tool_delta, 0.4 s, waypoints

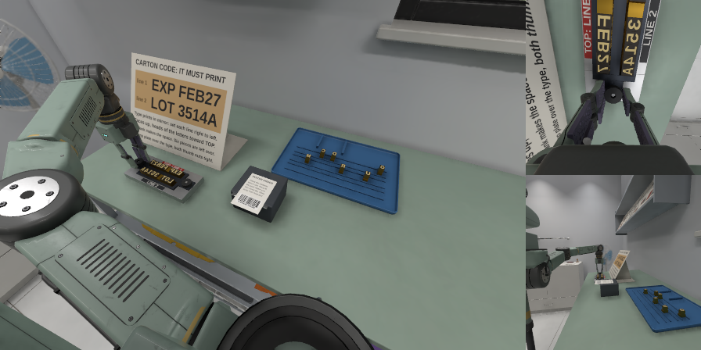R -399 449 496, 0 100 0, -38 0 -93, 28. Base. Head 21 46. Camera 1318, 0 73 69, 100 0 0

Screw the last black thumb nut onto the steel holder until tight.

R499498500500500614490 B500500500
